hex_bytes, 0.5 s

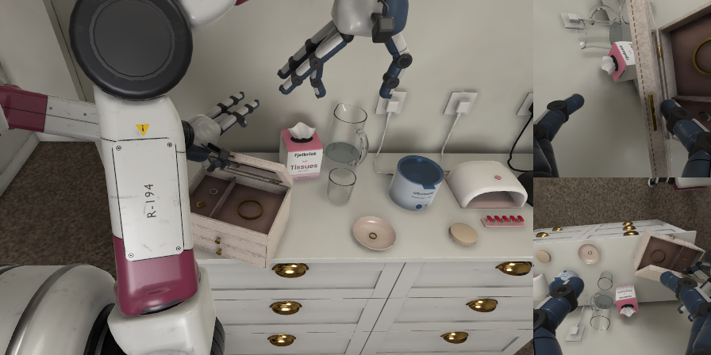R 136 264 487, 0 100 0, -100 0 -3, 80, tips 0 -50 145, 23 103 129, 0 48 147, -23 103 129. L -62 499 654, 58 55 60, -38 84 -39, 80, tips 0 50 145, 23 -102 129, 0 -48 147, -23 -102 129. Camera 808, 2 68 74, 100 -3 0

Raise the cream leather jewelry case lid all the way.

8008008008008008005C68008008008008008008008008008008008005544909E1A4B8BA864615800800800800800800800800800800800800
